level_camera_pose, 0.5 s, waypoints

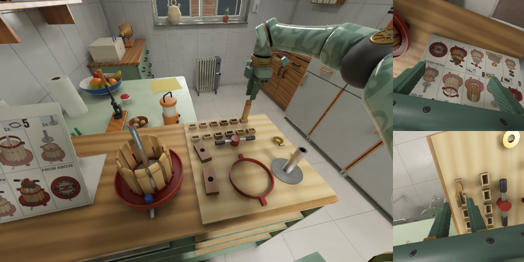R 228 302 542, 0 100 0, 18 0 -98, 28. L -421 175 102, -5 99 16, -96 0 -27, 110. Base. Head -16 43. Camera 1317, 0 69 73, 100 0 0
R557575385500600500518500402028 L395544276495599516404500473110 B500500500 E500500

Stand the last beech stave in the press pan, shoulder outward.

R557582386
